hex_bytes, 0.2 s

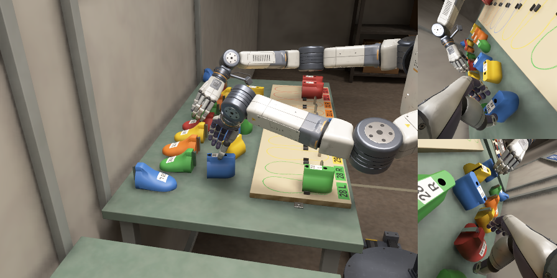R -30 539 1284, -45 88 11, -23 0 -97, 86, tips 15 -4 124, 21 97 125, 4 97 125, -13 97 122, -27 95 107. L 26 520 952, -34 94 2, -11 -2 -99, 44, tips 15 -17 124, 21 -77 126, 4 -76 126, -13 -77 122, -27 -77 109. Base. Camera 585, -1 45 89, 100 2 0

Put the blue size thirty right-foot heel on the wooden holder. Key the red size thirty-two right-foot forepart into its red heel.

89B80091E8077ED7FC1BC8008008008008008008008008008008008008008008008307FC87980D7FD7FBA0A8007D47FB800800800800800800800810801801812806800800800
